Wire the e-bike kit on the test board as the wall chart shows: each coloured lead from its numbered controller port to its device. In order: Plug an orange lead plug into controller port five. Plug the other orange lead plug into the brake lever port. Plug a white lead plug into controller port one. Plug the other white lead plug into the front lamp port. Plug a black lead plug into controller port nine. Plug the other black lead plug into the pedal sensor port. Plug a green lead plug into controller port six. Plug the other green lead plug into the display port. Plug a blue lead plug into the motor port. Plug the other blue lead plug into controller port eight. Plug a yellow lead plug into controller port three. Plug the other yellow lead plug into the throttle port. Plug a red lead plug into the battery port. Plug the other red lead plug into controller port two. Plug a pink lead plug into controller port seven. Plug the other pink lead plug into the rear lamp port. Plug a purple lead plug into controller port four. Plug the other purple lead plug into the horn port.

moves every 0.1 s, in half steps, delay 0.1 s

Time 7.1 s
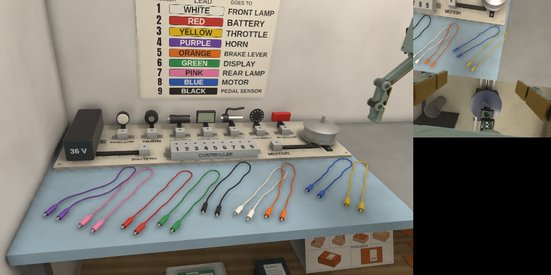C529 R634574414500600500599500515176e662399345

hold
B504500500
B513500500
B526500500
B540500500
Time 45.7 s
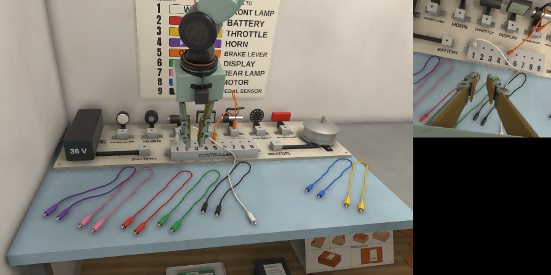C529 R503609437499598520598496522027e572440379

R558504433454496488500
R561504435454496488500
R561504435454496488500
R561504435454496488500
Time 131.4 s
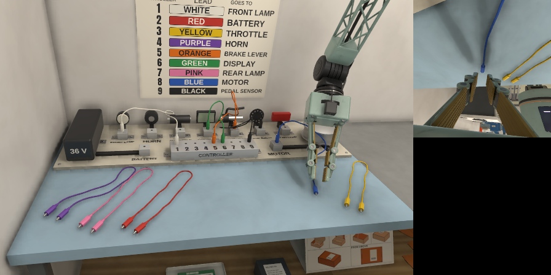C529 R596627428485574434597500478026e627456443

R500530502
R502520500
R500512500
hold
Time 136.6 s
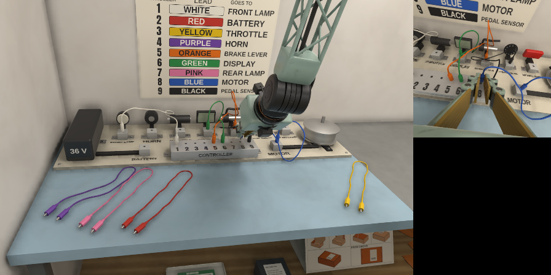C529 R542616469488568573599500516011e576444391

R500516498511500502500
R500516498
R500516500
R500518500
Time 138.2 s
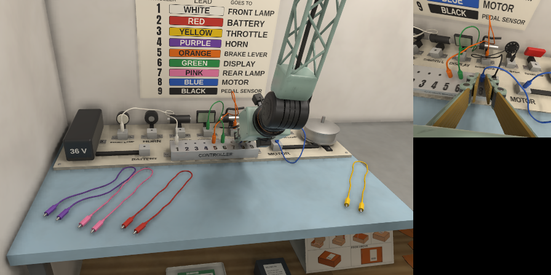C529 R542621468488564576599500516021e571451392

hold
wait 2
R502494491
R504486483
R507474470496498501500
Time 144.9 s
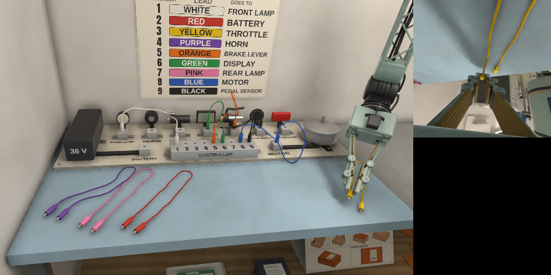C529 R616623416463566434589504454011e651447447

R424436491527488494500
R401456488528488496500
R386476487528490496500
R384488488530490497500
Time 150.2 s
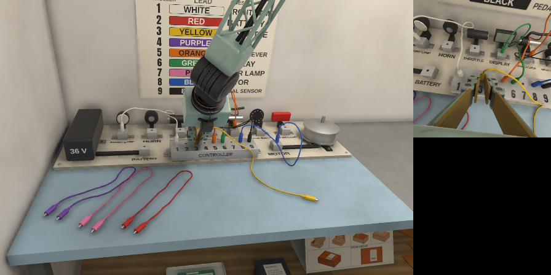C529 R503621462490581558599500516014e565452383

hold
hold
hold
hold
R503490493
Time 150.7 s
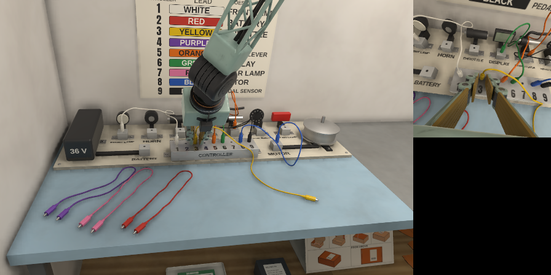C529 R503621462491581558599500515021e565452383

R504478483498498500506
R509460469493494496500
R516450463487492489500
R529458465479490482500
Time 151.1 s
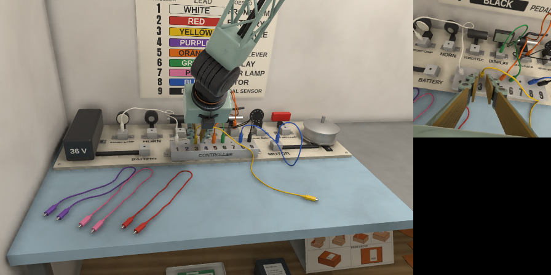C529 R504617459491582556598499517023e567448381

R539470466477488481500
R546482469475486481500
R552488467475486479500
R558492468472486478500
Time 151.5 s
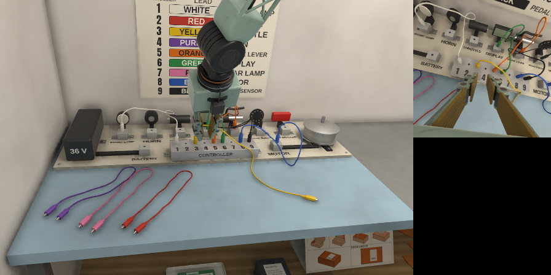C529 R511610452496589545596491527027e573438380

R567498468472484476500
R572502467470484476500
R576502466467484475500
R576502466467484475500
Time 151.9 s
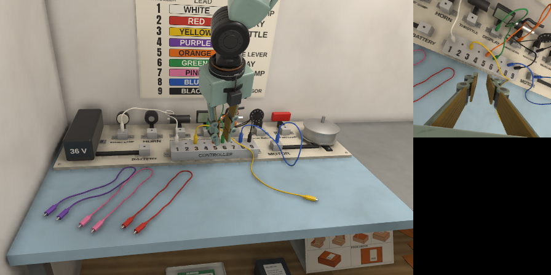C529 R526609444507596527589482542027e580433383

R574504464467482475500
R576504464467482475500
R576504464467484473500
R576504464469484472500
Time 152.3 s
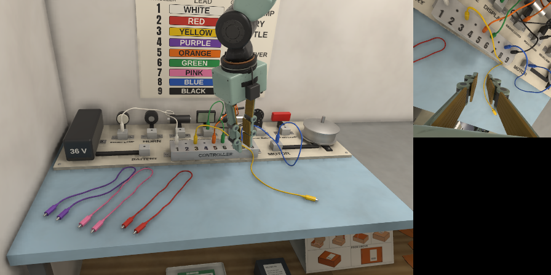C529 R539609438519598511581478555027e583433387

R576506464469484472500
R576506466469482472500
R576506466469482472500
R575506462469482472500
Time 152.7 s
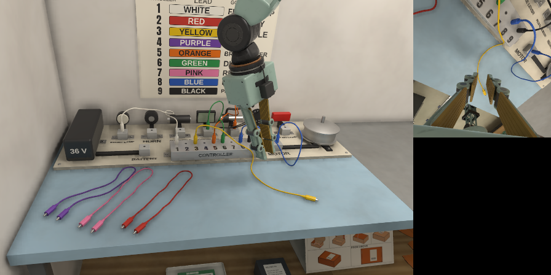C529 R556610430537593494567478571027e582438393

R575506462469484472500
R574506464469484472500
R572510467469482472500
R569516468471482472500
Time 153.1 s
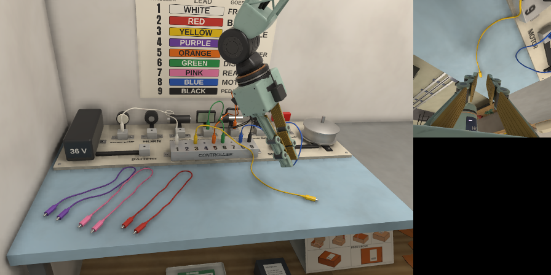C529 R571611422553583481554484582027e580445397

R561524470471482472500
R549534474471482472500
R533544482471482474500
R516550490474484475500
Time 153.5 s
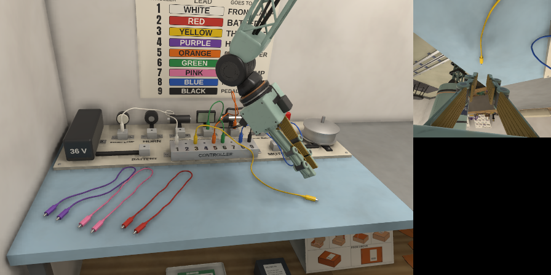C529 R582616416569568474541493591027e572460401

R505542497481490482500
R502532500490494490500
R502514500497496497500
R500506500
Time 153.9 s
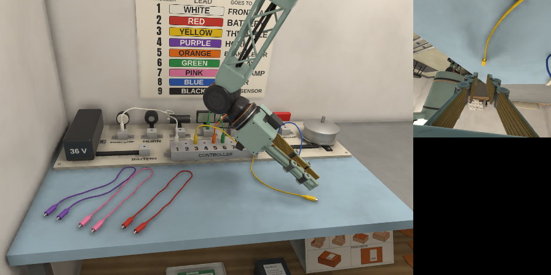C529 R584623416577558472534500594027e566473404

hold
R500500500500500500500
hold
R500504500
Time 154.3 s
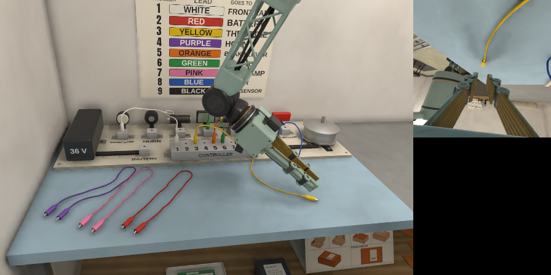C529 R584624416577557472534500594027e566473404

R500518500
R500534500
R500546500
R502546500
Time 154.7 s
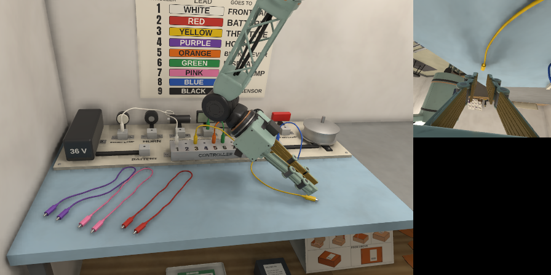C529 R583630416577557472534500594027e565478405

R502536500
R500522500
hold
hold
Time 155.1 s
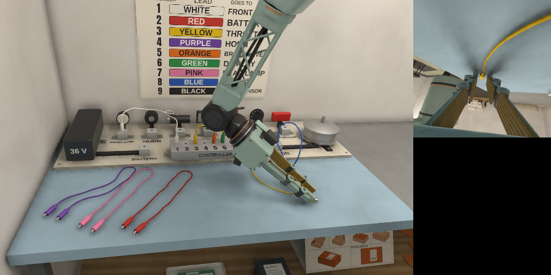C529 R584635416578557472534500594027e563483406

R500502500500498502490
R500502500500500502490
R500502500500500502490
R500502500500500500490
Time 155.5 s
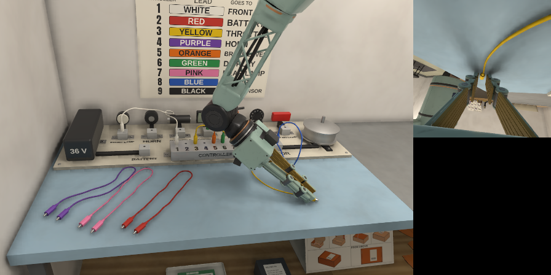C529 R584635416577557472534500594017e563482405

R500502500500500500492
R500502500500500500492
R500502500500500500493
R500502500500500500494
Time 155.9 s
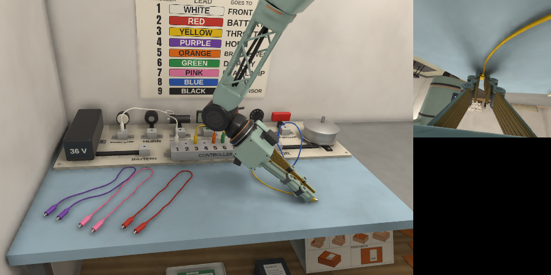C529 R584635416577557472534500594012e563482406

R500502500500500500494
hold
hold
hold
hold
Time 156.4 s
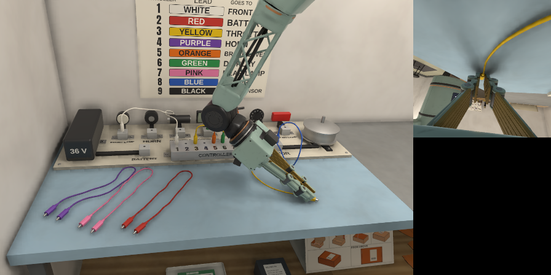C529 R584635416577557472534500594012e563483406

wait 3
R500488500500500502500
R500474500503502503500
R502446500510506508500
R502426500515510513500
R495408503519514518500
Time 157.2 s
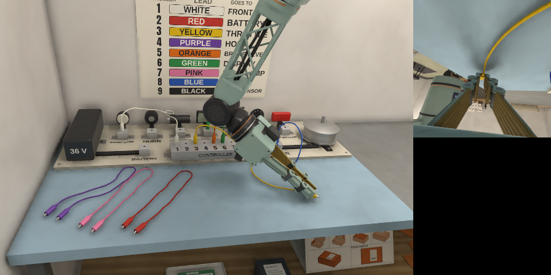C529 R584630416576559473535498594012e566476404

R488404511521516520500
R473408525521516518500
R457418537520516516500
R437434549518514516500
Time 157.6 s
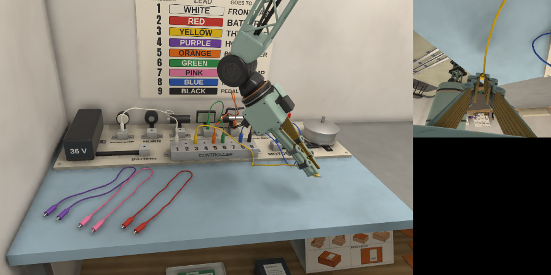C529 R580609419562575477546488588012e580445398

R427450558520514516500
R422460561520514516500
R420466564522514517500
R418466564523514519500
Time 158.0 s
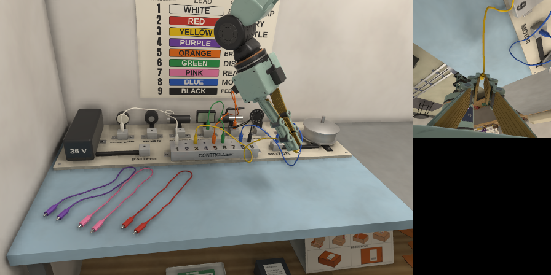C529 R567599429553583481555483581012e583440397

R418466564523514519500
R418466564523512519500
R416468564523512521500
R416470564523514521500
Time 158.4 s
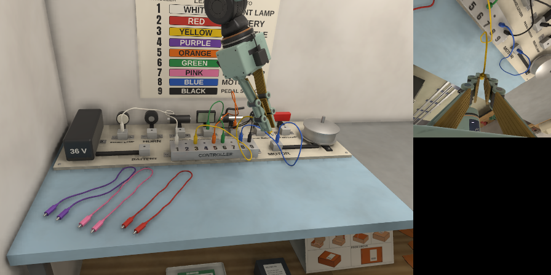C529 R551592442541590489566479572012e585438396

R418472564525514521500
R416478564525514521500
R414482565525512521500
R414490565525512521500
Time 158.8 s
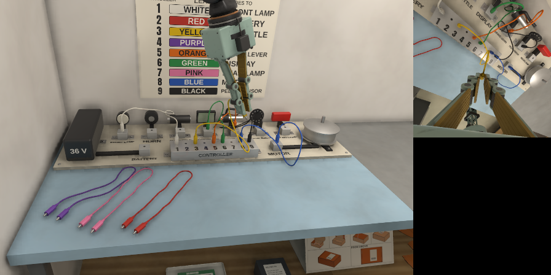C529 R534586455529596500576477561012e585437395

R412496565525512521500
R412500565525512521500
R411504568526512523500
R413508567526514523500
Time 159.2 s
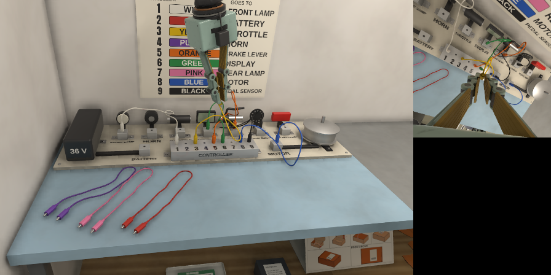C529 R517584469518598512584478550012e582441396

R412510565526512523500
R416516562528512522500
R421528559528512522500
R435546548528512522500
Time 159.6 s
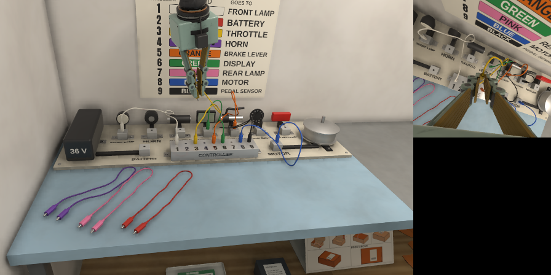C529 R499585482507596526591483538012e577449397

R451562536527512520500
R468574522528512522500
R482576510525512521500
R494570499523512519500
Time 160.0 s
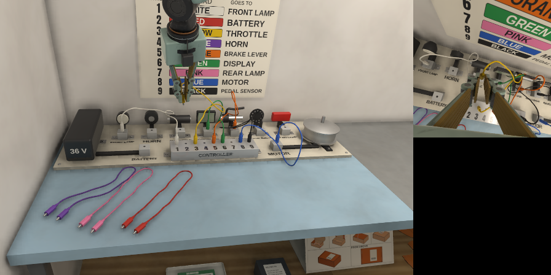C529 R488598491498590543596491525012e570457397

R499564496522512517500
R501564494518508514500
R501566494512506509500
R501558496
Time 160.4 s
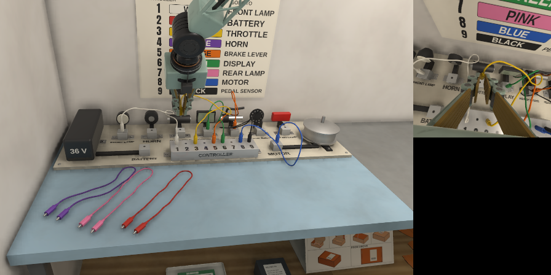C529 R488610491492584554598498517012e568460395

R500540498502502501500
R501522498
hold
hold
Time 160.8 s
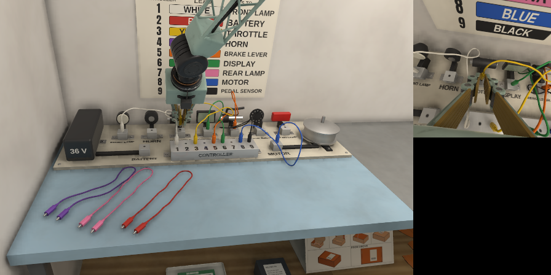C529 R488618490491582557599500515012e565465396

hold
R500506502
R500510502502500500500
R500514500
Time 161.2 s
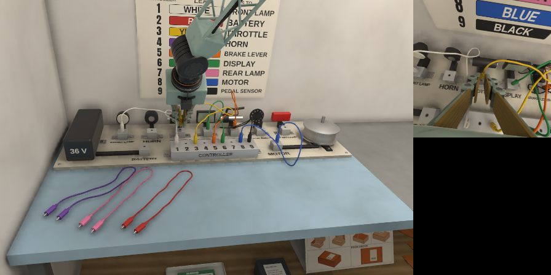C529 R488619490491582556599500516012e564466396

R500514498502500501500
R500516500
R500520500
R500520500
